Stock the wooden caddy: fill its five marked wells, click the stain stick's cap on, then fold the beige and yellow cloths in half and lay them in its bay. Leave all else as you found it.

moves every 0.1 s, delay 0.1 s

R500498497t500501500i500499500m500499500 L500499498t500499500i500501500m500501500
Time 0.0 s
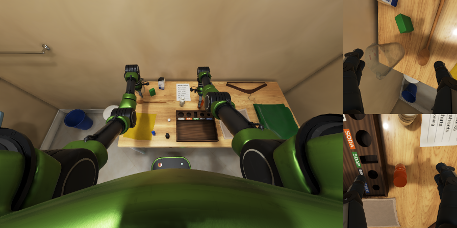C563 R556704389500600500494500600126t500425646i512574647m488574647e555617325 L436692406497588548505548412126t500575645i512426647m488426647e442629308

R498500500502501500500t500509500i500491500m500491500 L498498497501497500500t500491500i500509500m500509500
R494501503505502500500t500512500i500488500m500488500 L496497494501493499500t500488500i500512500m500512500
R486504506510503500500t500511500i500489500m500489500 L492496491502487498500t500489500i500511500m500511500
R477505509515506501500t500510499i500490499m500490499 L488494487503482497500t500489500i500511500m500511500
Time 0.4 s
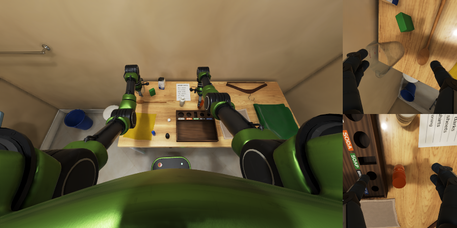C563 R554704391500600504496496600109t500436646i512562647m488562647e554620323 L435691405495587548511549413110t500564646i512437647m488437647e441631306

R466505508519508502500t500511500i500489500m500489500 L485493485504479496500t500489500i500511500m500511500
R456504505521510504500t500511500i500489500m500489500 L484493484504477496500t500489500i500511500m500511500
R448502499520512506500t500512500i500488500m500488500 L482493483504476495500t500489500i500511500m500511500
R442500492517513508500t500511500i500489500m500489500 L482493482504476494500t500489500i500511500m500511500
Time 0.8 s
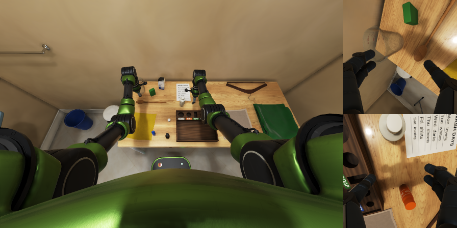C563 R541706394498597525507475597084t500449646i512550647m488550647e551632311 L430689401486586550534551421085t500552646i512449647m488449647e440635300

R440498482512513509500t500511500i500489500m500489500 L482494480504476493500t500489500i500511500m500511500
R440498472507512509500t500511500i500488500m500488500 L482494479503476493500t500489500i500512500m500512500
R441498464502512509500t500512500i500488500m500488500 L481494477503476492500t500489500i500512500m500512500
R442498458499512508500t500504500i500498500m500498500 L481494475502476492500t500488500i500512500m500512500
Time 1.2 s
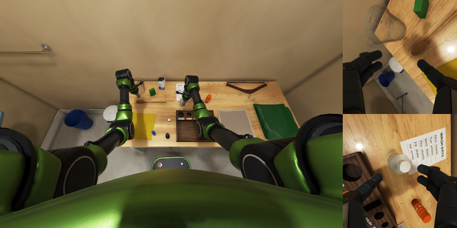C563 R522706387494593536523466591058t500462646i512537647m488537647e546641298 L424687394480585548557550435059t500539646i512463647m488463647e438640293

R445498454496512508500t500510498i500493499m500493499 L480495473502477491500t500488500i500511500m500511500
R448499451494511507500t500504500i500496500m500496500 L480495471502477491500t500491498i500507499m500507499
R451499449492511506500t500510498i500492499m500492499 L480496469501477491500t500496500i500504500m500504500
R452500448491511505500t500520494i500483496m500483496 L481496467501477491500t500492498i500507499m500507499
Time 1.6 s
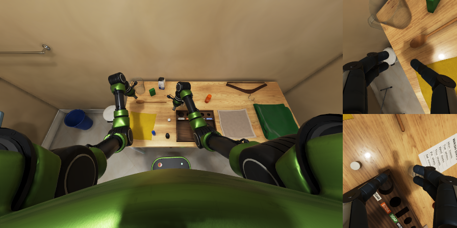C563 R505705372492594532537474589044t500469645i512531647m488531647e544646288 L417686386476586545577545454038t500527645i512473646m488473646e436644285

R453500447490512504500t500506499i500495499m500495499 L482496465500477490500t500484495i500513497m500513497
R454500446490512503500t500494502i500503501m500503501 L482496463500477490500t500501500i500501500m500501500
R455500445490512502500 L482497461499477490500i500497501m500497501
R456501445490512501500 L483497459499477490500
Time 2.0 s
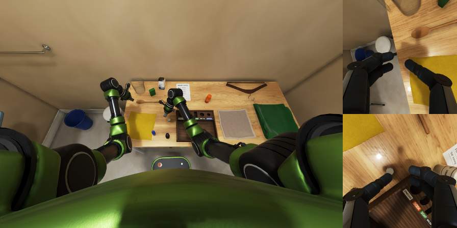C563 R488706352493597521551485585041t500471645i512529646m488529646e542648280 L411685372475589537592534479031t500525645i512476646m488476646e436648276

R456502444490513499500 L483497458498477490500
R456502444490513499500 L484497457498477490500
R457504443490514498500 L485498456498477490500
R457505444491514497500 L486498455498477490500
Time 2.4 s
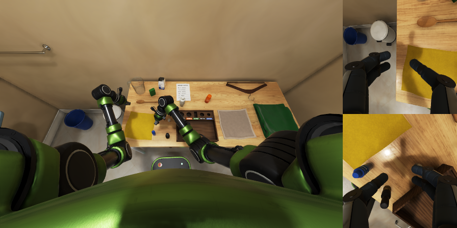C563 R474707334497599511563493577044t500469646i512530647m488530647e540650274 L406685359477593529597523503036t500527645i512475647m488475647e436651267

R462509448492513496500 L487498455498477490500
R469512455493511495500 L488497455499477491500
R479511468495508497500 L489497455499476491500
R489507482497505498500 L489497455499476492500
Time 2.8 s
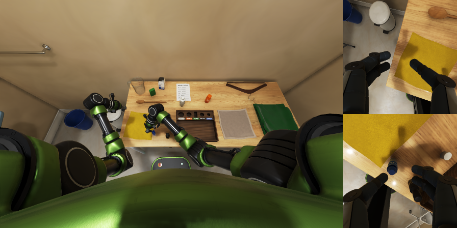C563 R464710321503600505571494570044t500469646i512530647m488530647e537650271 L402684346480595523596514525036t500527645i512475647m488475647e439653257

L490498456499476492500
L490498456500476492500
L491498457500477492500
L492498459500478493500
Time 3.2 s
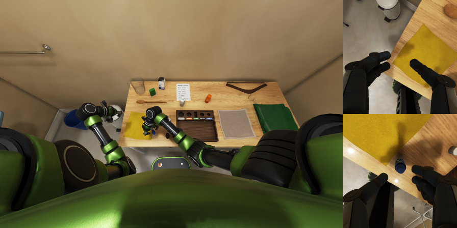C563 R463711320504600503573495569044t500469646i512530647m488530647e537650270 L398684330484597518585504553036t500527645i512475647m488475647e444654248

L494498466500481494500
L496498474500486496500
L498498483500491498500
hold
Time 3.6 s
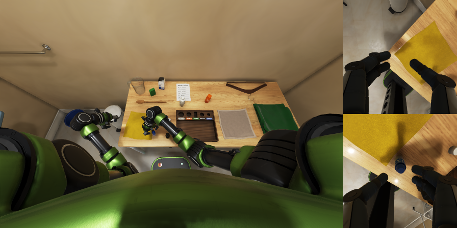C563 R463711320504600503573495569044t500469646i512530647m488530647e537650271 L397683322486598516576500565036t500527645i512475647m488475647e449654243

hold
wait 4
R502499498 L502499498
hold
hold
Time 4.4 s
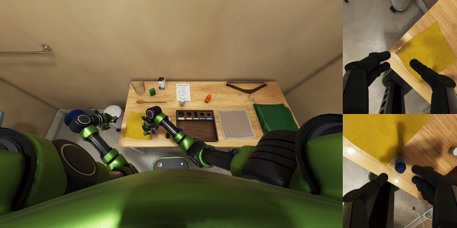C563 R463711320504600503573495569044t500469646i512530647m488530647e537650270 L397683321486598515575500566036t500527645i512475647m488475647e449654242

hold
R501507500
R501515500500500501500
R501523500
R501526500
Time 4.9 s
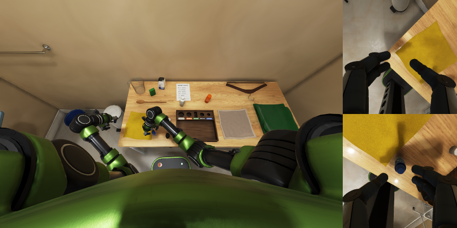C563 R464714320504600503573495569044t500469646i512530647m488530647e537650271 L397683321486598515575500566036t500527645i512475647m488475647e449654242

R501525500
R501522499
R501515499
hold
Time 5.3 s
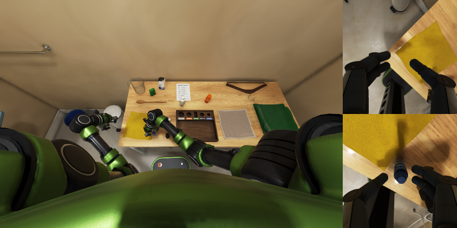C563 R464722320503600503573495569044t500469646i512530647m488530647e536650271 L397683321486598515575500566036t500527645i512475647m488475647e449654242

hold
Rt500505500i500496500m500496500
Rt500512500i500488500m500488500
Rt500512500i500488500m500488500
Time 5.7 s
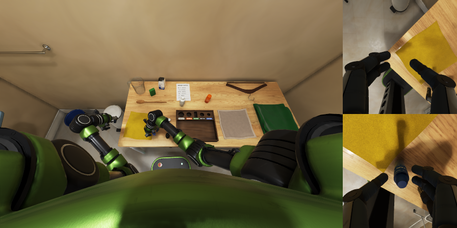C563 R464723320503600503573495569036t500473646i512526647m488526647e536650271 L397683321486598515575500566036t500527645i512475647m488475647e449654242

Rt500511500i500488500m500488500
Rt500505499i500497499m500497499
Rt500509497i500493498m500494498
Rt500514494i500490496m500490496
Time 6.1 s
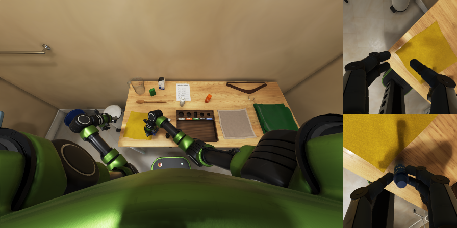C563 R464723320503600503573495569020t500481646i512519647m488518647e536650271 L397683321486598515575500566036t500527645i512475647m488475647e449654242

Rt500514494i500488496m500489496
Rt500514494i500487496m500488496
Rt500513495
hold
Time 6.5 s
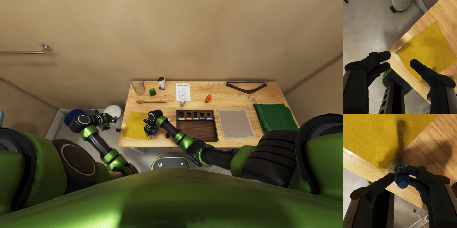C563 R464723320503600503573495569017t500483644i512518647m488518646e536650271 L397683321486598515575500566036t500527645i512475647m488475647e449654242

hold
R504487501501501500500
R510476503501503500500
R526468508500507500500
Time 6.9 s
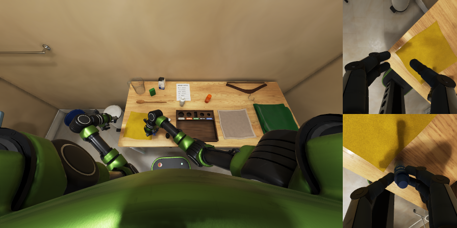C563 R464720320503600504573495568017t500483645i512518647m488518646e537650271 L397683321486598515575500566036t500527645i512475647m488475647e449654242

R542468514500510500500
R555472519500512500500
R562477521500513500500
R565481522500513499500
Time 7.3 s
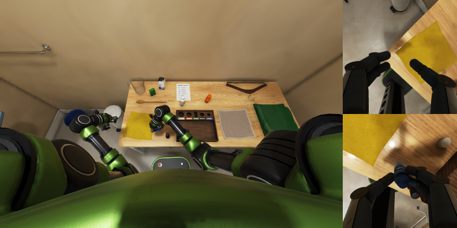C563 R479711326503600503581496559017t500483645i512518647m488518646e545652266 L397683321486598515575500566036t500527645i512475647m488475647e449654242

R566484523500513499500
R566486523500513499500
R566488523500513499500
R566489523500513499500
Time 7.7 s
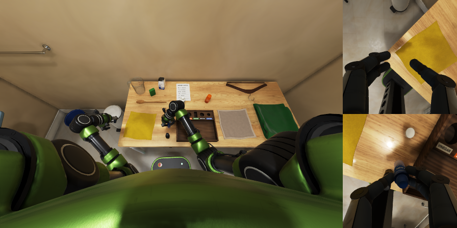C563 R500706334504600502589496546017t500483645i512518647m488518646e551653263 L397683321486598515575500566036t500527645i512475647m488475647e449654242

R567490523500513499500
R567491523501514499500
R567492523501514499500
R567493524501513499500
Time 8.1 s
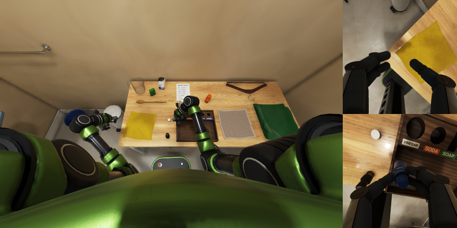C563 R521703342504600502595495532017t500483645i512518647m488518646e554653262 L397683321486598515575500566036t500527645i512475647m488475647e449654242

R567494524500513500500
R567496524500513500500
R567497524500513499500
R567498524500513499500
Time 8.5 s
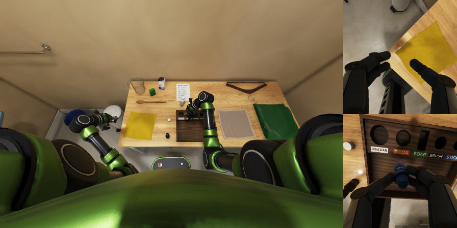C563 R546702351504600501599496516017t500483645i512518647m488518646e556653267 L397683321486598515575500566036t500527645i512475647m488475647e449654242

R567499524500513499500
R567501523500514499500
R567503523500514499500
R566507523501513499500
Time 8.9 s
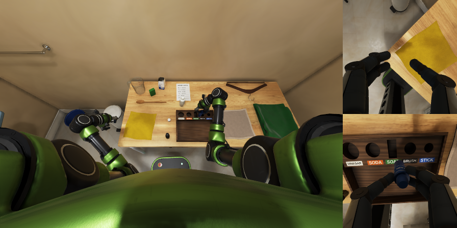C563 R564702359504600500600496503017t500483645i512518647m488518646e561651275 L397683321486598515575500566036t500527645i512475647m488475647e449654242

R562512522501512499500
R548519516500510499500
R532523510500508499500
R516519504t500512496i500487495
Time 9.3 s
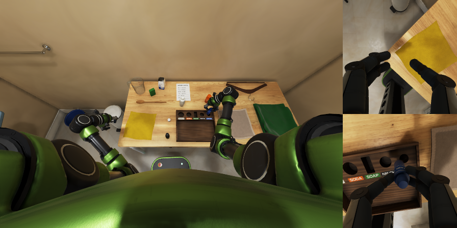C563 R582709365505600499599495490017t500483645i512518647m488518646e566648282 L396683321486598515575500566036t500527645i512475647m488475647e449654242

hold
hold
hold
hold
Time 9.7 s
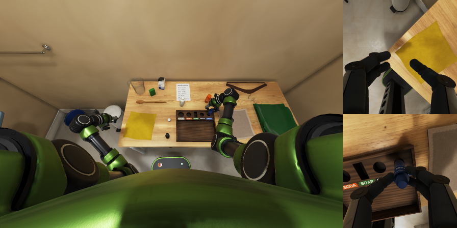C563 R583710366505600500599495488017t500483645i512518646m488517646e567648283 L397683321486598515575500566036t500527645i512475647m488475647e449654242

hold
hold
R499499499
R498499500
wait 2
R500499499
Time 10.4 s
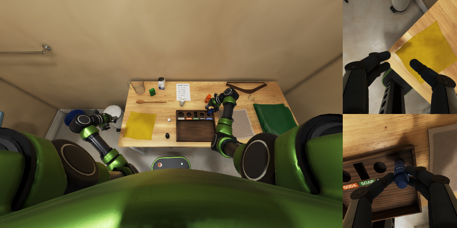C563 R582710366505600500599495489017t500483645i512518646m488517646e567648283 L397683321486598515575500566036t500527645i512475647m488475647e449654242

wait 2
R501500499
R502501499
R502503499
R502504499
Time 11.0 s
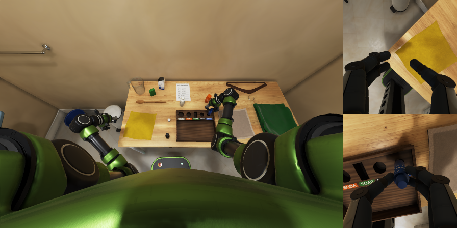C563 R583711366505600500599495488017t500483645i512518646m488517646e567648283 L397683321486598515575500566036t500527645i512475647m488475647e449654242

R501505499
R500506499
R500506499
R500506499
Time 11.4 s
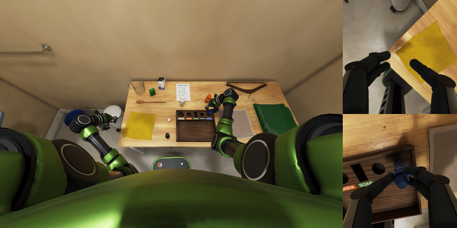C563 R583713366505600500599495489017t500483645i512518646m488517646e567648283 L397683321486598515575500566036t500527645i512475647m488475647e449654242

R500506499
R500506499
R500506499
R500506499
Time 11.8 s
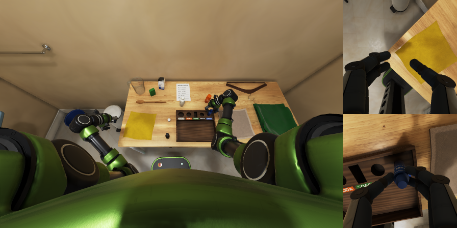C563 R583715366505600499599495489017t500483645i512518646m488517646e568648284 L397683321486598515575500566036t500527645i512475647m488475647e449654242

R500506499
R500507499
R500507499
R500506499
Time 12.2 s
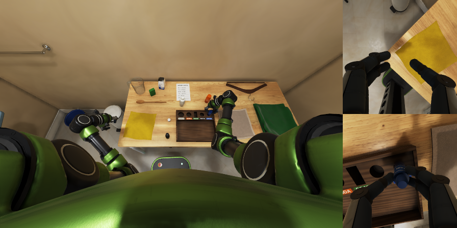C563 R583718366505600500599495489017t500483645i512518646m488517646e568647284 L397683321486598515575500566036t500527645i512475647m488475647e449654242

R500506499
R500506499
R500506499
R499506499
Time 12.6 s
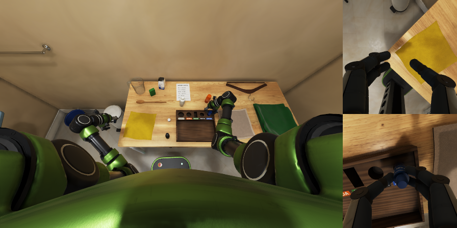C563 R583720366505600499599495488017t500483645i512518646m488517646e568647284 L397683321486598515575500566036t500527645i512475647m488475647e449654242

R499505499
hold
R500501499
hold
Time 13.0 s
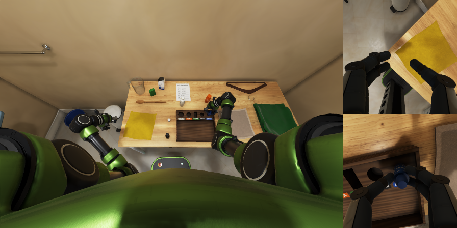C563 R583721366505600500599495489017t500483645i512517646m488517646e568647285 L397683321486598515575500566036t500527645i512475647m488475647e449654242

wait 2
Rt500510496i500490496m500492497 L488502505501495501500t500504501i500495500m500495500
Rt500503499i500497499m500497499 L476505510502490502500t500512501i500487500m500487500
R500499499t500499500i500501500m500501500 L463509517502485503500t500517500i500482500m500482500
Rt500498500i500502500m500502500 L455511521503482505500
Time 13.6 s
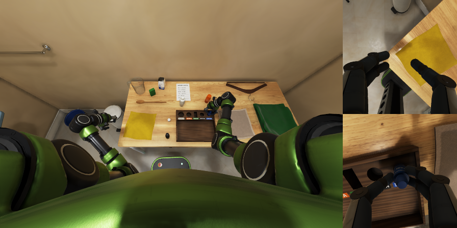C563 R583721366505600500599495489019t500482645i512518646m488517646e568647285 L392684323484597516571500571049t500534646i512468647m488468647e447654244

Rt500497500i500503500m500503500 L450512523503480506500
R500497499t500496500i500504500m500504500 L448512524503479506500
R500485498501502500500t500492500i500508500m500508500 L448511524502479506500
R501471496502505501500t500494500i500506500m500506500 L448512524502479506500
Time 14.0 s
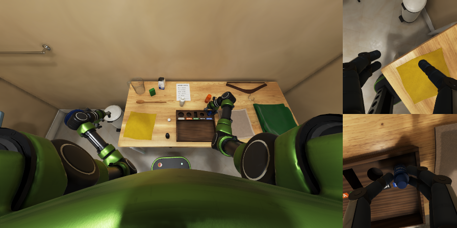C563 R583721365505600500599495488026t500478645i512521646m488521646e568647284 L376688331476596513554502584071t500544645i512457647m488457647e440653251

R504457488504509501500 L449512524502479507500
R507449479506513500500i500501500 L450511523501479507500
R511449468507516500500 L457509520501482506500
R514451460508518500500 L465507516501486505500
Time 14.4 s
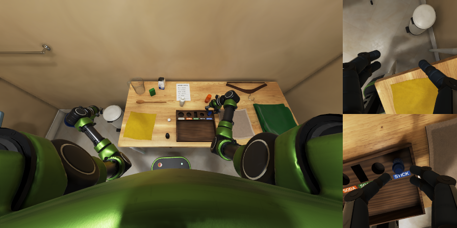C563 R585706360505600505597496476036t500473645i512526646m488526646e565651274 L358693339466594507530504595071t500545645i512456647m488456647e432652258

R517455454508518500500 L479504510501491503500
R518459450508518499500
R518463447507518499500 L497500501
R518467447507517498500
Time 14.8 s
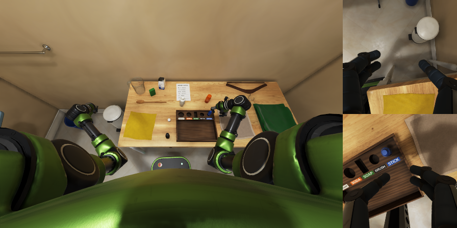C563 R590693348507599512591499459036t500473645i512526646m488526646e560653258 L352694342463593504522504597071t500545645i512456647m488456647e430651261

R516472454506515498500
R513478463504512498500
R508486477
hold
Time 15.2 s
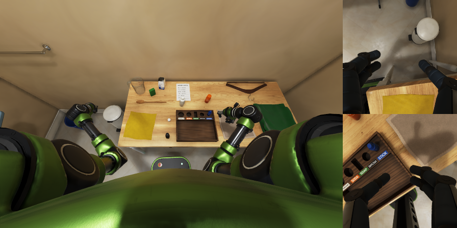C563 R596684334511598517583500444036t500473645i512526646m488526646e553654249 L352694342463593504522504597071t500545645i512456647m488456647e430651262

hold
R501500498
hold
hold
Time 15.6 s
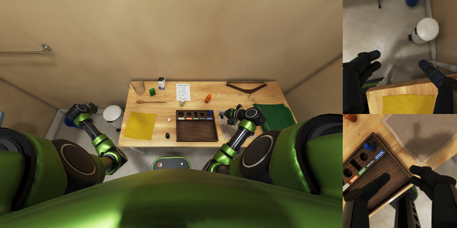C563 R596684332512598517582500443036t500473645i512526646m488526646e553654248 L352694342463593504522504597071t500545645i512456647m488456647e429651262

hold
hold
R501500499 L499499499
hold
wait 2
